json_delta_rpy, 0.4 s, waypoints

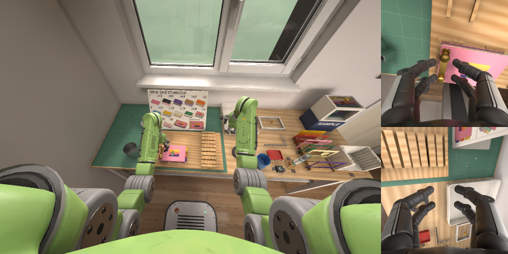R 574 -215 188, 25 4 -97, 97 -1 25, 39, tips 19 -28 147, 18 28 147, -18 28 147, -18 -28 147. L 459 206 83, -13 -2 -99, 13 -99 0, 30, tips 19 23 147, 18 -23 147, -18 -22 147, -18 22 147. Base. Head 2 55. Camera 106 3 835, 58 2 -82, 4 -100 0

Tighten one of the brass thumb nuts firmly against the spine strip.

{"right": {"position": {"x": -0.2, "y": 0.1, "z": 0.1}, "thumb": {"thumb_x": 0.0, "thumb_y": -0.1, "thumb_z": 0.0}, "index": {"index_x": 0.0, "index_y": 0.1, "index_z": 0.0}, "middle": {"middle_x": 0.0, "middle_y": -0.5, "middle_z": 0.2}, "ring": {"ring_x": 0.0, "ring_y": 0.5, "ring_z": 0.2}}, "left": {"position": {"x": -10.9, "y": -11.9, "z": 3.2}, "rotation": {"roll": -0.2, "pitch": 0.2, "yaw": 53.3}, "thumb": {"thumb_x": 0.0, "thumb_y": -0.2, "thumb_z": 0.0}, "index": {"index_x": 0.0, "index_y": -0.5, "index_z": 0.2}, "middle": {"middle_x": 0.0, "middle_y": -0.2, "middle_z": 0.0}, "ring": {"ring_x": 0.0, "ring_y": 0.1, "ring_z": 0.0}}, "base": {"forward": 0.0, "left": 0.1, "turn_left": 0.0}}
